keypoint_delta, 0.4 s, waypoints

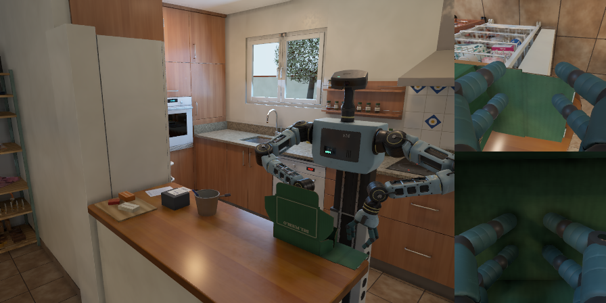R 323 667 1231, 0 100 1, 71 1 -71, 24, tips 18 -20 131, 19 20 131, -19 20 131, -19 -20 131. L 533 642 1131, -19 98 9, 69 20 -69, 45, tips 18 31 131, 19 -31 131, -19 -31 131, -19 31 131. Base. Camera 1627, 0 23 97, 100 1 0

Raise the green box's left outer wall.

R500512502495499500502499494t500501500i500500500m500500501r500500500 L501501500502502498496499504t500500500i500500500m500500500r500499500 B500500500
